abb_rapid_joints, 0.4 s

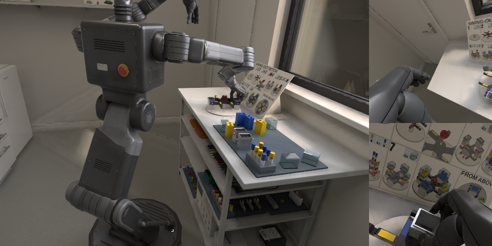R joints 79 39 -106 72 43 -62 121, 626 -339 897, 25 12 -96, 49 -87 2, 23, tips 15 20 124, 15 71 125, 6 45 62, -10 43 56, -22 42 51. L joints 107 -3 -58 68 56 -110 59, 500 -69 1338, 0 0 -100, -100 0 0, 96, tips 15 12 123, 21 -106 124, 4 -106 125, -13 -107 122, -28 -104 102. Torso joints 376. Base. Camera -803 -639 1367, 83 38 -41, 43 -90 4
T_ROB_R: MoveAbsJ [79.4,39.1,-105.7,71.7,43.3,-62.3,120.5], vmax, fine, tool0;
T_ROB_R: g_MoveTo 22.6;
T_ROB_R: Set_thumb [15.3,20.4,124.5];
T_ROB_R: Set_index [15.0,70.9,125.5];
T_ROB_R: Set_middle [6.0,45.1,62.5];
T_ROB_R: Set_ring [-10.0,43.3,55.6];
T_ROB_R: Set_little [-22.0,41.9,50.8];
T_ROB_L: MoveAbsJ [106.7,-3.5,-57.6,67.9,56.3,-110.2,59.2], vmax, fine, tool0;
T_ROB_L: g_MoveTo 96.0;
T_ROB_L: Set_thumb [15.1,12.0,123.1];
T_ROB_L: Set_index [21.1,-105.7,124.2];
T_ROB_L: Set_middle [4.0,-106.2,125.3];
T_ROB_L: Set_ring [-12.5,-106.9,121.5];
T_ROB_L: Set_little [-28.1,-104.4,102.2];
Set_torso [376.4];
Set_base [0.0,0.0,0.0];

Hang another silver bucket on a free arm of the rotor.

T_ROB_R: MoveAbsJ [80.4,39.8,-105.3,73.1,43.8,-63.5,120.0], vmax, fine, tool0;
T_ROB_R: g_MoveTo 33.1;
T_ROB_R: Set_thumb [15.3,12.9,124.5];
T_ROB_R: Set_index [15.0,79.5,125.5];
T_ROB_R: Set_middle [6.0,43.2,72.0];
T_ROB_R: Set_ring [-9.9,41.0,63.2];
T_ROB_R: Set_little [-21.6,39.8,56.8];
Set_base [-0.1,-0.1,0.0];
